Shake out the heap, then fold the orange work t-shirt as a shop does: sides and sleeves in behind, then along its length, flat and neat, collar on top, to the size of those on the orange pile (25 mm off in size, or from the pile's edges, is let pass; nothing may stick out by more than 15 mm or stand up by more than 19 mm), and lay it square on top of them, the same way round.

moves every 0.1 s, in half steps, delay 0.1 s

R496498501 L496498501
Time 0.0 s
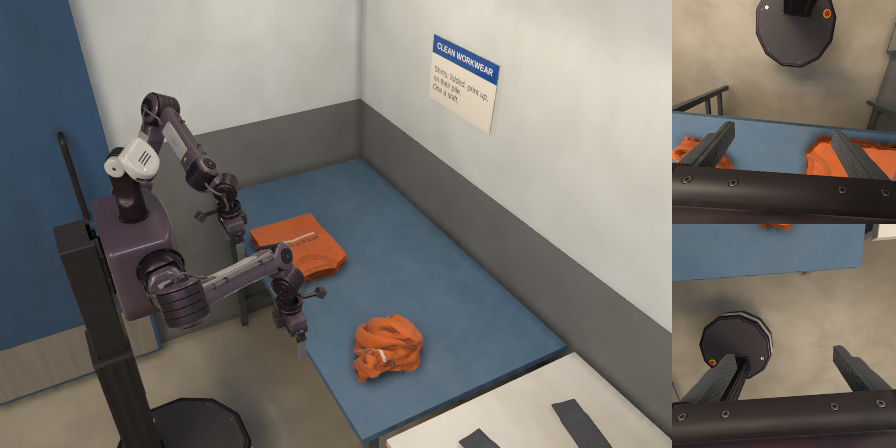C536 R469800524500600500547500412110e420712471 L423774594500600500453500588110e368686650

R499496502 L499500504500498500500
R499490504501500498500e496486509 L504500509500494500500
R502484508e493478512 L510500516502488499500
R504478514501498496500e493480512 L514500521502482499500
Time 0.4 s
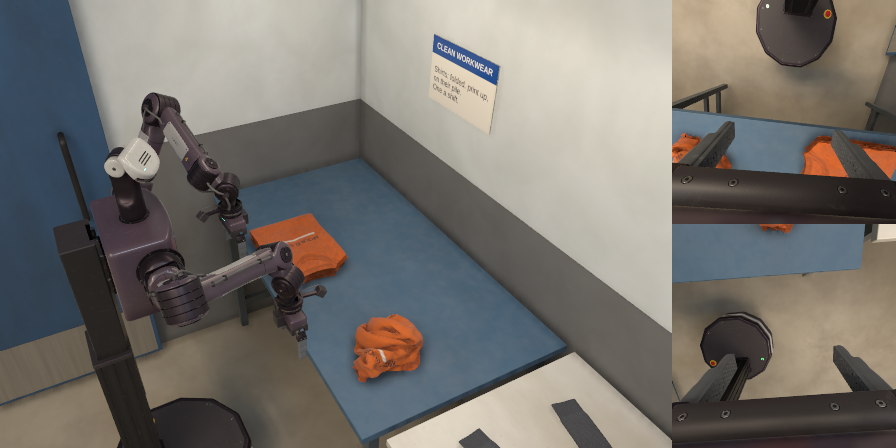C536 R470799524500600501547500412110e420710471 L424775595500600500450500587110e369686650

R506474517503498495500e494484510 L517500527501476498500
R509470518505498495500e496488507 L521500532501474498500
R509468518504496493500 L523500533502472499500
R511468518502496493500 L523500533504472499500
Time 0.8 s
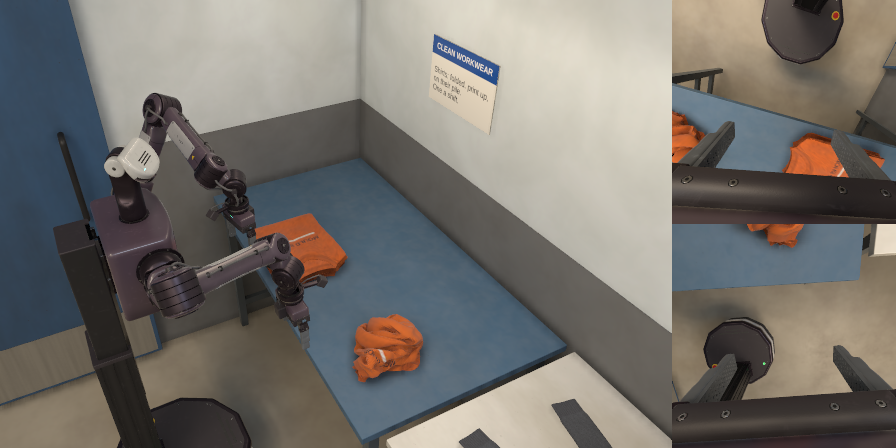C536 R472793528504600503548501413110e418707473 L429775602500600502435499576110e369687651

R511468518503498495500 L525500533504472499500
R509468518505498495500 L523500533504472499500
R509468520504498493500 L523500533503472497500
R509468520504498493500 L523500533503472497500
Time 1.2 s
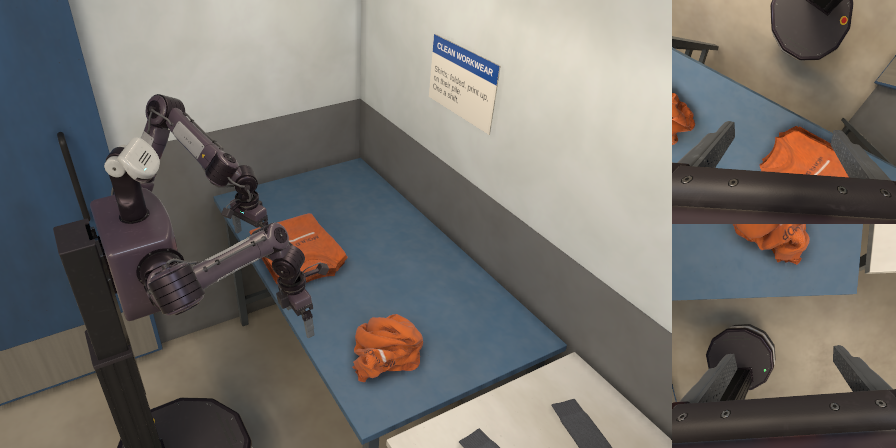C536 R475786532509599506550501414110e417705474 L435775609500600504420497560110e372688650

R507468519503498495500 L523500533502472499500
R509468518503496495500 L523500531502472499500
R511468520504496493500 L523502533504472499500
R509468520504498493500 L523500533503472497500
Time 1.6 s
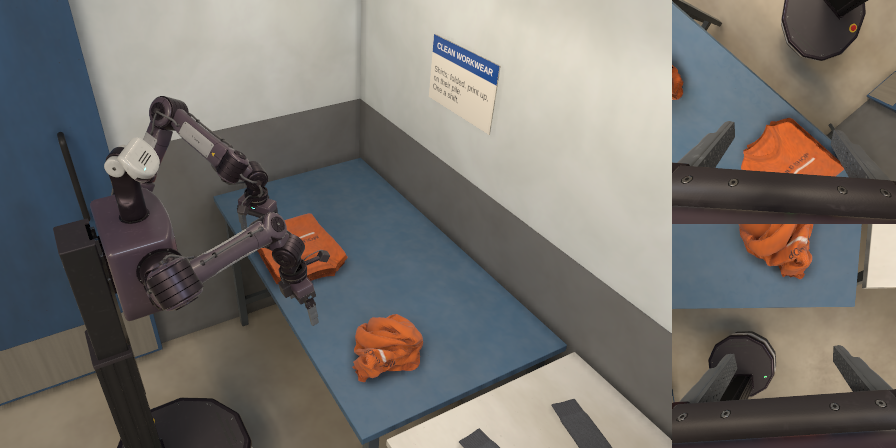C536 R478780536513599509552501415110e416703476 L441775616499600506409497541110e374689650

R507468519504498493500 L523500533503472497500
R507468519505498495500 L523500533504472499500
R509466520503498495500 L523500533502472499500
R511468520502498493500e506494509 L523500533501472498500
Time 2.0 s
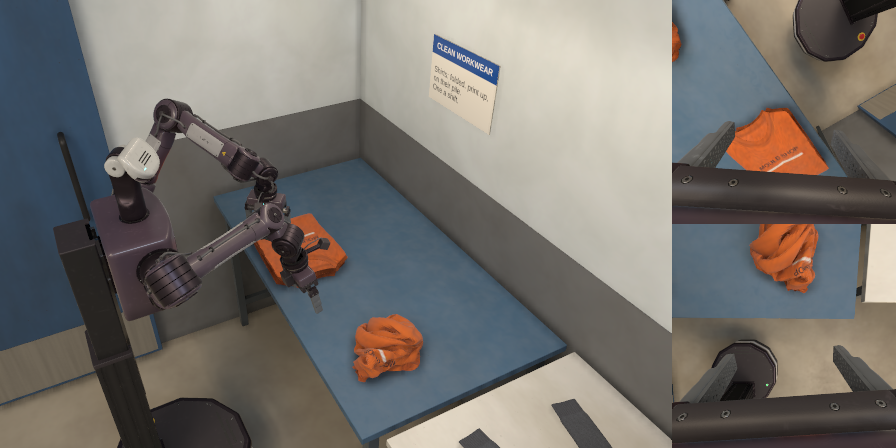C536 R480773540517598512554501416110e415702476 L447776623498600508402497520110e377691649

R509468520504498493500 L523500533503472497500
R507468519505496495500 L523500533504472499500
R508466516505496495500 L523500531504472499500
R509466518502498493500 L523500531504472499500
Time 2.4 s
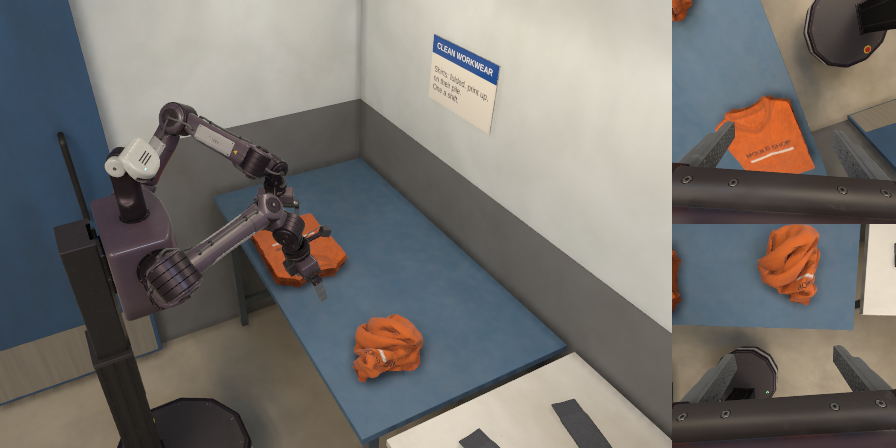C536 R483766544521596515556501417110e415700478 L453776631497599510400497497110e381693648

R509468520502498493500 L523500533502472499500
R509468520504498493500 L524502535501472498500
R507468521505498495500 L523500533503472497500
R507468519503498495500 L521500532504472499500
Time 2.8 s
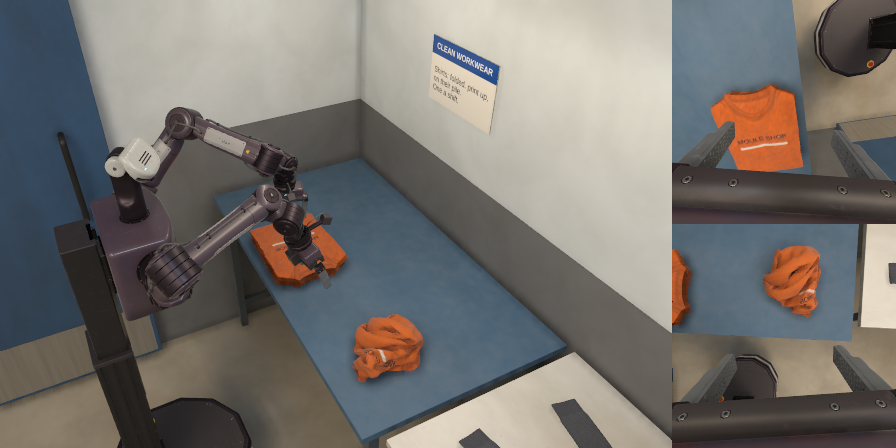C536 R486759549526595518557500418110e415698480 L459776638495599511403498475110e385696646

R508470516502498493500 L520500530504474499500
R506472517504496493500 L518500528502476499500
R504478514 L514500521501482498500
R502484508501500498500 L508500514501488498500
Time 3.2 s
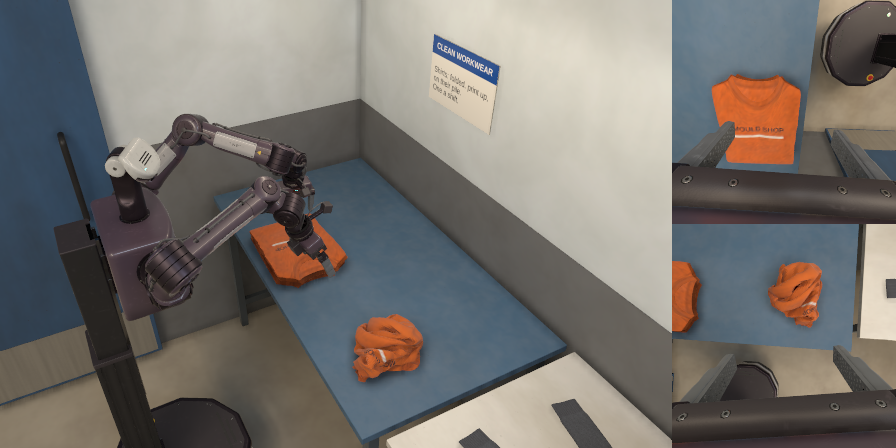C536 R488753552529593521559500419110e415697482 L464776644493599512410499457110e390699643

R500490506 L503500510502492499500
hold
hold
L496498501
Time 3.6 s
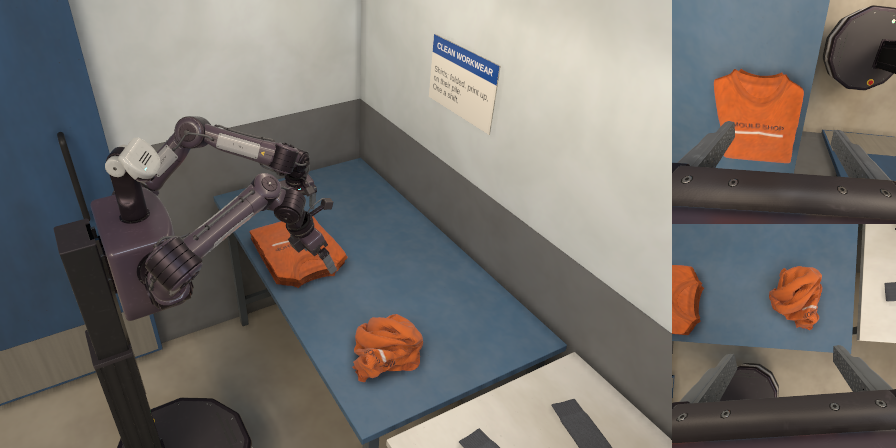C536 R489751553530593522558500419110e415696483 L465777646493599513412500453110e392700642

hold
R496496501
R494496502 L495498503
L492498502
R494498502
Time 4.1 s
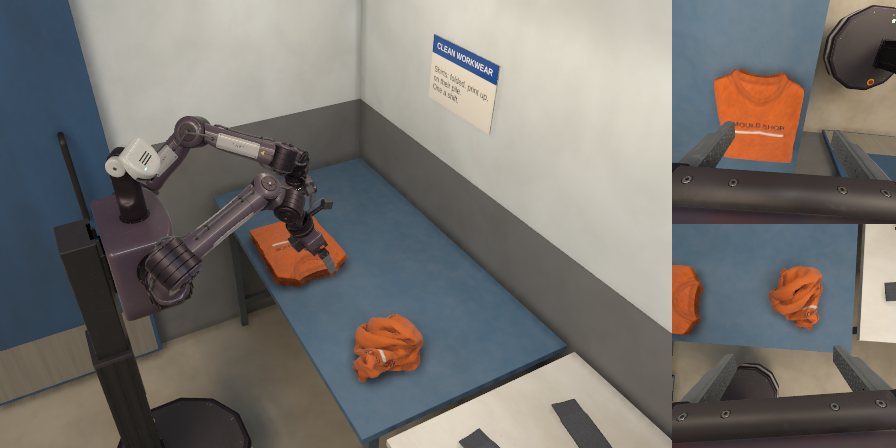C536 R489751553530593522558500419110e415696483 L465777646493599513412500453110e392700642

hold
hold
R499510498
R501524498
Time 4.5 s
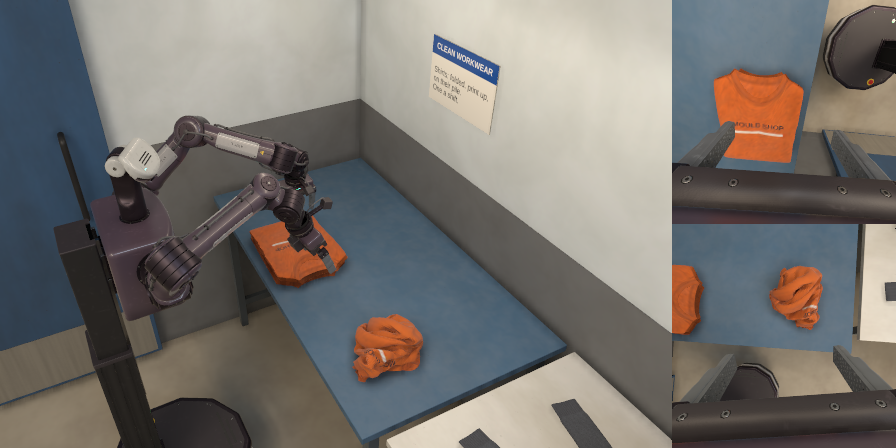C536 R489751553530593522558500419110e415696483 L464776646493599513412500453110e392700643

R505540497501502498500
R509554496
R513566495499502498500
R513574495499504498497
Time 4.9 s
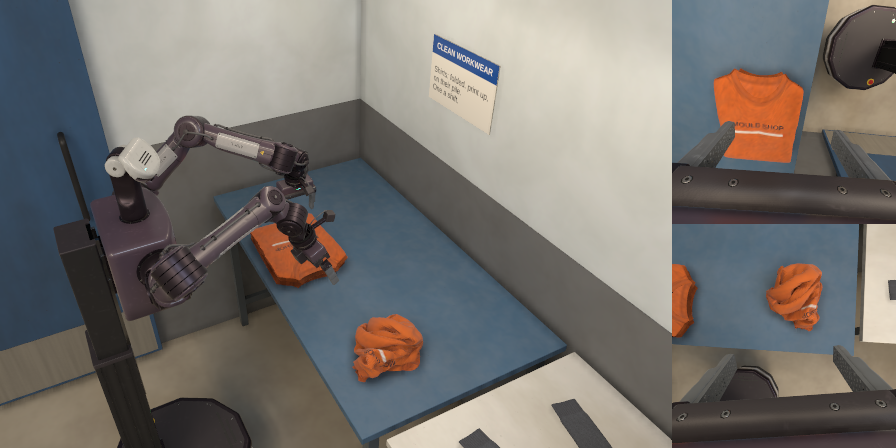C536 R491762552531592522558500418110e418699480 L464776646493599513412500453110e392700643

R513576495
R515574494502504499500
R514576492501504498500
R514576492 L496498501
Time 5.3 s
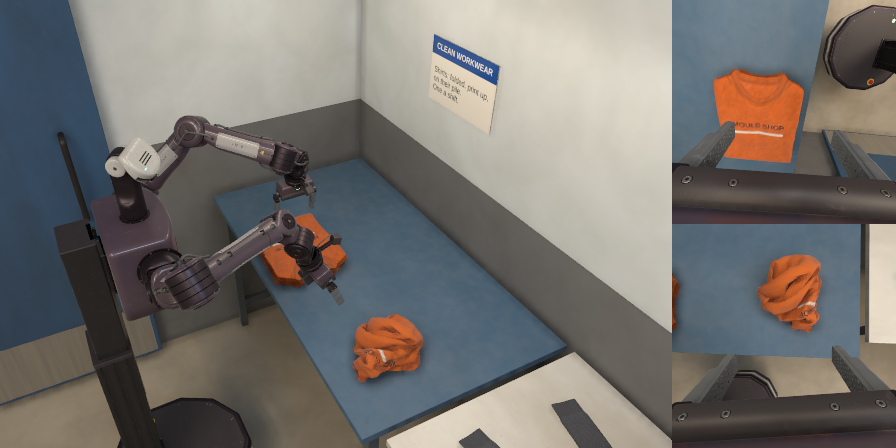C536 R495779551532592521555500417107e424705478 L465776646493599513412500453110e392700643

R513576495501502498500
R513576495501504498500
R515576494501504498497e531518508
R515576494502504499500
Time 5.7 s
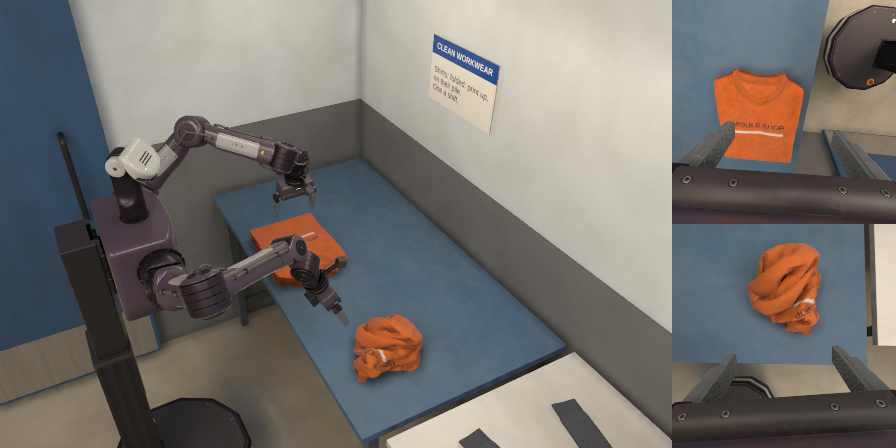C536 R498795549534592521554500416107e430712477 L465776646493599513412500453110e392700643

R514576492500504500500
R514576492499504498500
R514574492501504498500
R513574495
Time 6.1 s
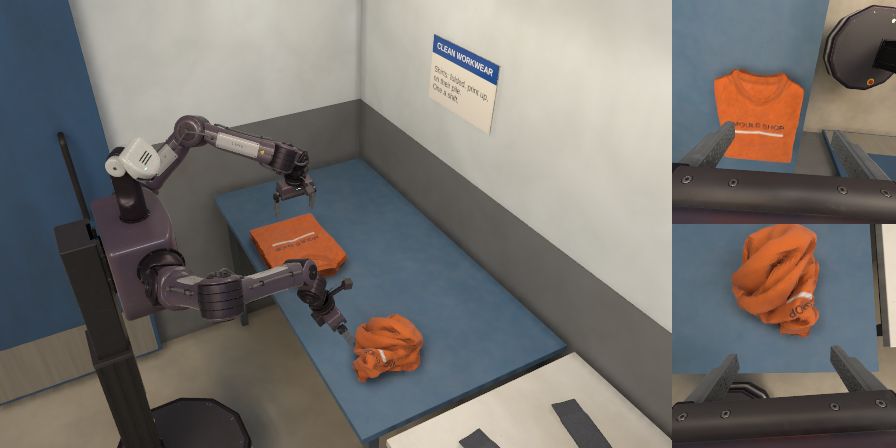C536 R503815548535592520551500414104e437716479 L465776646493599513412500453110e392700643

R515574494501502498500
R515574494501504498500
R513568493501504498500
R509556496501502498497
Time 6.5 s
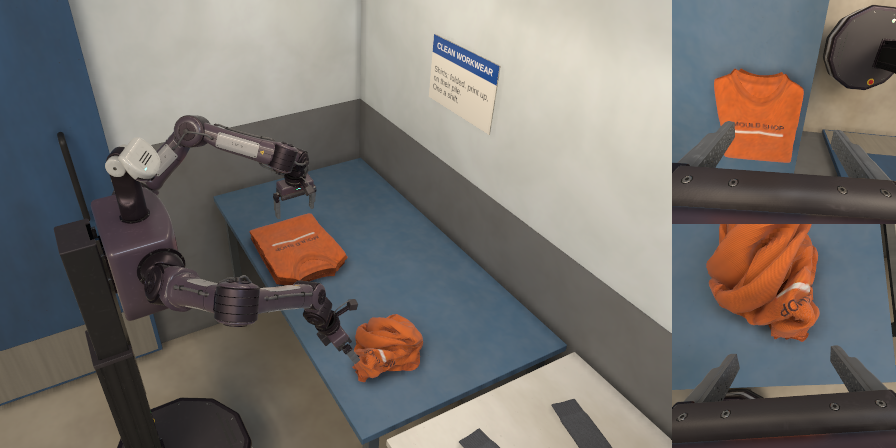C536 R507832546536591520548500412104e444723482 L465776646493599513412500453110e392700643

R507540496
R503528497
R500512500
hold
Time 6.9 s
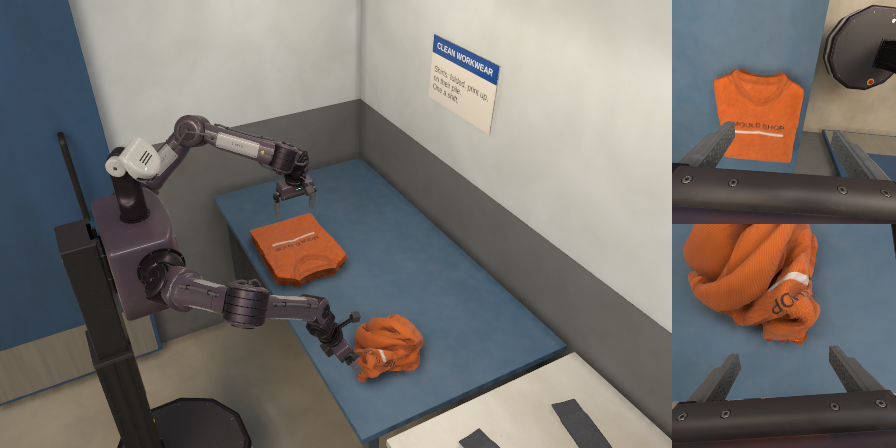C536 R509841545537591520548500412101e449727485 L465776646493599513412500453110e391700643

hold
hold
hold
R501504502500502500500
R505514505
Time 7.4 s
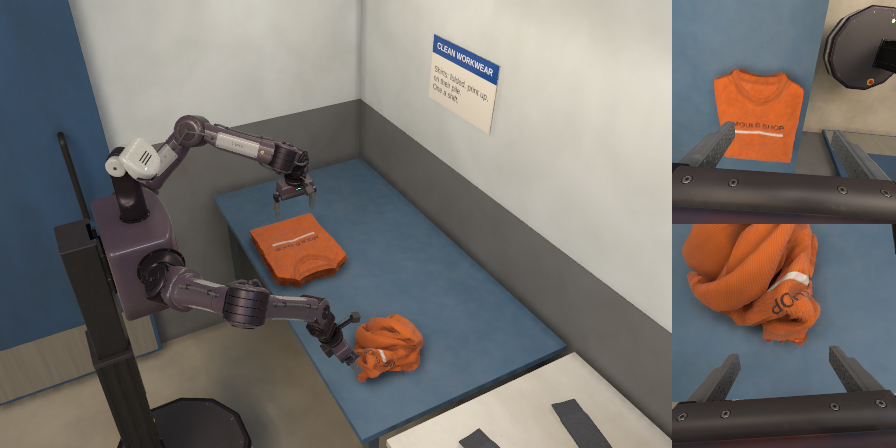C536 R509841545537591521548500412101e449728485 L465776646493599513412500453110e392700643

R510524506
R512530507
R515536511
R517540510
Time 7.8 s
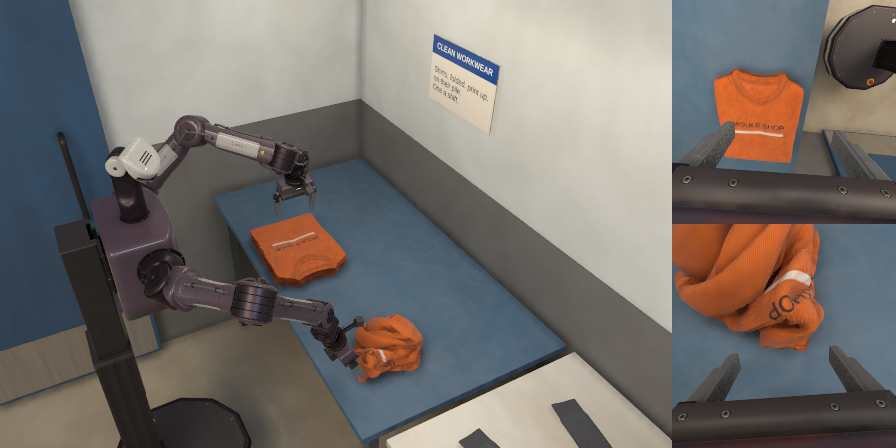C536 R512848547537591520547500412101e453730489 L465776646493599513412500453110e392700643

R517540508
R515534509499502498500e525520539
R508524506
R505514505
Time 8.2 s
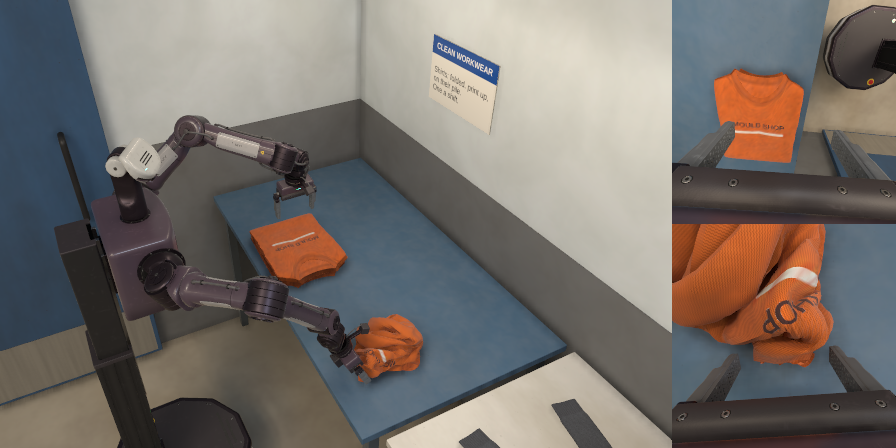C536 R516857549538591519546500411101e458734497 L465776646493599513412500453110e391700643

hold
R498500501
hold
hold
hold
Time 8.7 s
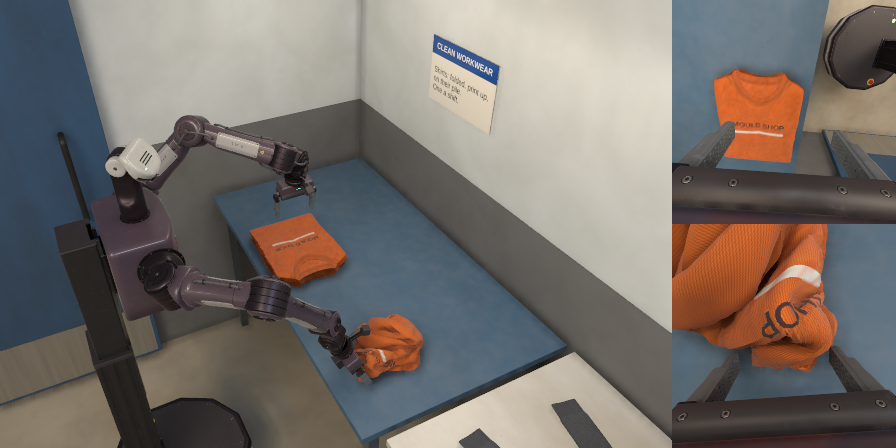C536 R517858549538590520546500411101e459736499 L465776646493599513412500453110e391700643

hold
R498496499
R499494498
hold
R498498501
hold
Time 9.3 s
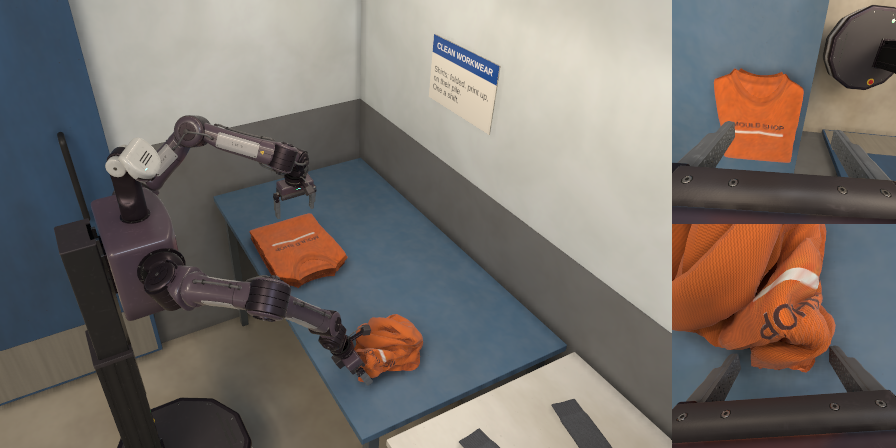C536 R517858549538590520546500411101e459735499 L465776646493599513412500453110e391700643

hold
R498498501
R498502501
R499504502e510502522
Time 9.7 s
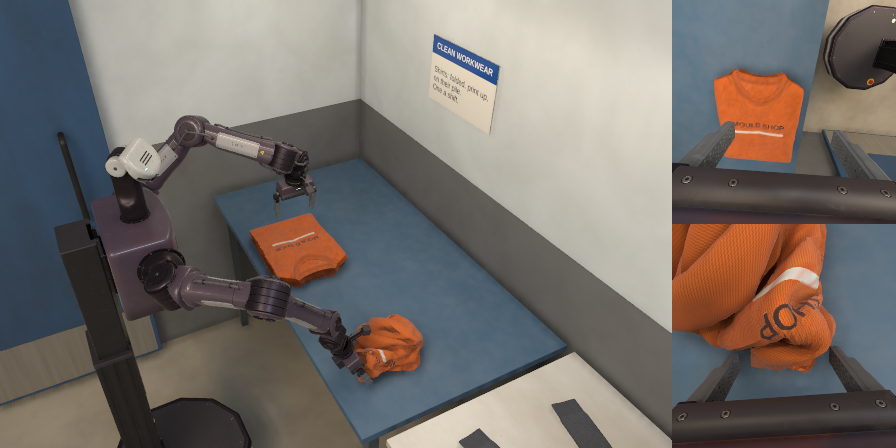C536 R517858549538590520546500411101e459736499 L465776646493599513412500453110e391700643

R499506502e509494527
R499504502e509496527
R498504501e509496527
R501504502e510496530
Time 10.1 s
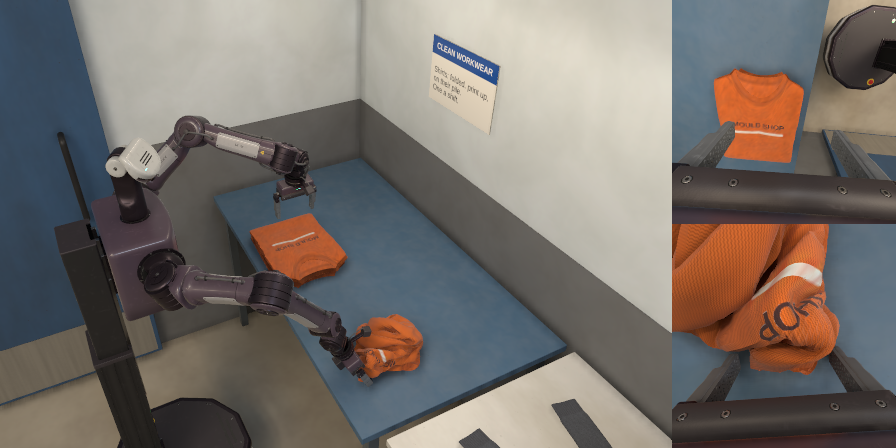C536 R517860549538590520546500411101e460735503 L465776646493599513412500453110e391700643

R499506502e512498536
R499506502e511496541
R499506502e510494545
R498498501e500508494
